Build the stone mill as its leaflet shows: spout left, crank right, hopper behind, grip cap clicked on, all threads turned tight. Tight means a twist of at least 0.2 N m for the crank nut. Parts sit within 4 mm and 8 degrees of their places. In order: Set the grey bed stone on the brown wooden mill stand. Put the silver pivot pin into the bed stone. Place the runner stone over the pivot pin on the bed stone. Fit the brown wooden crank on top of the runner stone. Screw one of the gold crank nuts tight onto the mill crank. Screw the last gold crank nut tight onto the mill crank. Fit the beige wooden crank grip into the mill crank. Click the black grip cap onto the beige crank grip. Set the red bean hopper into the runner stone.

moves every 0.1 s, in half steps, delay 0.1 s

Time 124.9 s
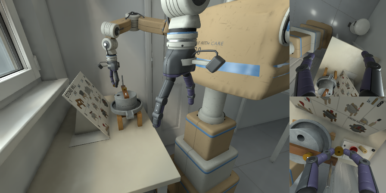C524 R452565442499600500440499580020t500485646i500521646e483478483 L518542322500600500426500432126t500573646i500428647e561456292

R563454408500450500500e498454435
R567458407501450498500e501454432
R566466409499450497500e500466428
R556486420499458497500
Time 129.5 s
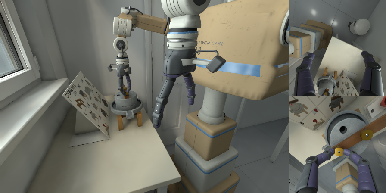C524 R471566410499600499556501583018t500486645i500520646e479475460 L518542322500600500426500432126t500573646i500428647e561456292

R501498503500614500500e499504497
R503498503498614499500e501496496
R503498503497614501500
R504498501499614502500e499502497
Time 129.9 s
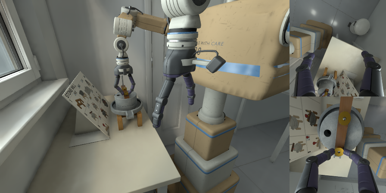C524 R471566411498600499597502523018t500486645i500520646e479474460 L518542322500600500426500432126t500573646i500428647e561456292

R504498501500612500500e501494490
R504498501500614500500
R506498502500616500500e498504493
R506498502500614500500e501496492
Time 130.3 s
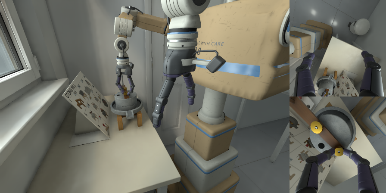C524 R471566411498600501582502443018t500485645i500520646e479474460 L518542322500600500426500432126t500573646i500428647e561456292

R506498500500614500500
R506498500499614502500e500502494
R504498499499614502500e501496492
R505498498500612500500
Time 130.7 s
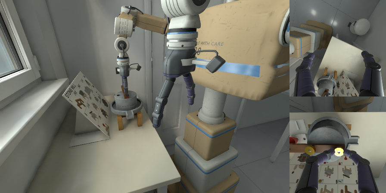C524 R472566412498600502512502401018t500486645i500520646e479474459 L518542322500600500426500432126t500573646i500428647e561456292

R505498498500614500500e498506495
R505498498499614502500e500498494
R503498497499612502500
R503498497500592500500
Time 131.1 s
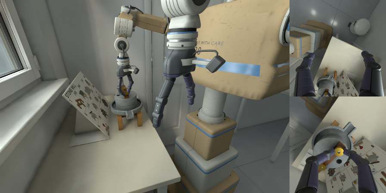C524 R472566411500600502427501431018t500485645i500520646e479474459 L518542322500600500426500432126t500573646i500428647e561456292

R503498499498570499500e498510499
R503498499500540500500
R503498499500514500500
hold
